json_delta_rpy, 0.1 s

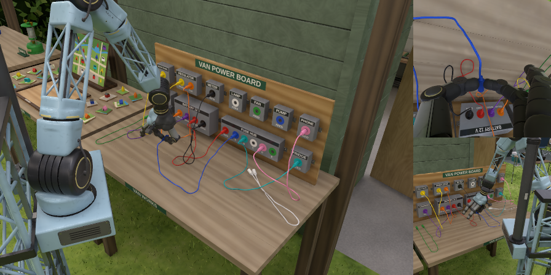R 442 382 145, 8 28 -96, -61 77 18, 6, tips 0 -18 157, 30 97 175, 0 12 160, -30 95 177. Base. Camera 178 -888 985, 29 79 -54, 94 -34 1

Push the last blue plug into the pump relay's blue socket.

{"arm": {"position": {"x": 17.5, "y": -16.6, "z": 7.3}, "rotation": {"roll": 1.7, "pitch": 1.4, "yaw": -0.6}, "grip": 0.00, "thumb": {"thumb_x": 0.0, "thumb_y": 1.5, "thumb_z": -1.0}, "middle": {"middle_x": 0.0, "middle_y": -2.0, "middle_z": -2.0}}}
